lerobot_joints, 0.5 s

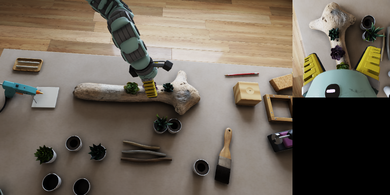R joints -38 14 -31 19 -26 -38 -67, 318 451 160, -28 30 -91, 72 69 1, 87. Torso joints 595. Camera 613 692 812, -31 -29 -90, -74 67 4
{"j1.pos": -38.5, "j2.pos": 13.6, "j3.pos": -30.6, "j4.pos": 18.8, "j5.pos": -25.7, "j6.pos": -38.4, "j7.pos": -67.4, "grip.pos": 99, "t1.pos": 594.6}

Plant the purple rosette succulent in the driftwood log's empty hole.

{"j1.pos": -37.0, "j2.pos": 14.3, "j3.pos": -30.8, "j4.pos": 18.2, "j5.pos": -23.8, "j6.pos": -38.4, "j7.pos": -65.6, "grip.pos": 99, "t1.pos": 594.6}
